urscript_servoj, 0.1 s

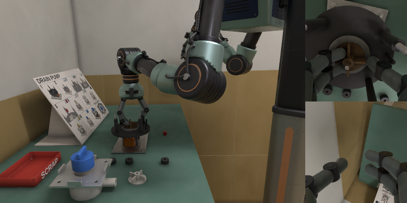R joints 13 -3 132 -3 -112 -146, 506 -232 311, 54 0 -84, -68 58 -44, 24, tips 0 -21 145, 12 20 146, -12 20 146. L joints -12 20 119 21 -105 60, 349 305 92, 0 0 -100, -64 -77 0, 30, tips 0 24 145, 12 -23 147, -12 -22 147. Torso joints 823. Base. Camera -220 773 349, 68 -69 -24, -72 -70 -3
servoj([0.2314, -0.0449, 2.3043, -0.0483, -1.9617, -2.5510]) # right
rq_move(207) # right
set_thumb([0.000, -0.021, 0.145]) # right
set_index([0.012, 0.020, 0.146]) # right
set_middle([-0.012, 0.020, 0.146]) # right
servoj([-0.2088, 0.3543, 2.0742, 0.3586, -1.8298, 1.0486]) # left
rq_move(195) # left
set_thumb([0.000, 0.024, 0.145]) # left
set_index([0.012, -0.023, 0.147]) # left
set_middle([-0.012, -0.022, 0.147]) # left
set_torso([0.823])
set_base([0.000, 0.000, 0.0000])

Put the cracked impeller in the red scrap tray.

set_thumb([0.000, -0.022, 0.145]) # right
set_index([0.012, 0.021, 0.146]) # right
rq_move(214) # left
set_thumb([0.000, 0.019, 0.145]) # left
set_index([0.012, -0.017, 0.147]) # left
set_middle([-0.012, -0.016, 0.147]) # left
set_base([0.000, 0.000, -0.0004])
